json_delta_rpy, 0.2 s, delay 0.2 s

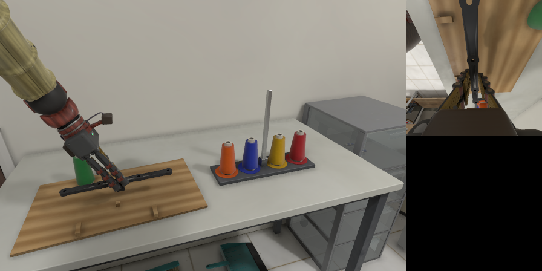R 468 -122 102, 1 -41 -91, 100 3 0, 21. Camera -155 -194 506, 87 -25 -43, -29 -96 -2

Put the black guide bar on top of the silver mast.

{"arm": {"position": {"x": -0.4, "y": -39.9, "z": 25.2}, "rotation": {"roll": 0.0, "pitch": 0.2, "yaw": -0.2}, "grip": 0.08}}
